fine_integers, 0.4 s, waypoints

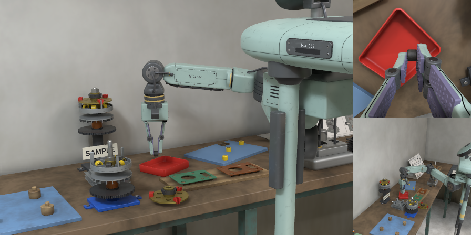R 756 89 880, 0 0 -100, 49 87 0, 13. Base. Camera -822 1003 1377, 83 -52 -21, -54 -84 -3
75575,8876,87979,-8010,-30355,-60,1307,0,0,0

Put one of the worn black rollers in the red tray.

76682,6890,86260,-8055,-30394,-47,783,5,3,0
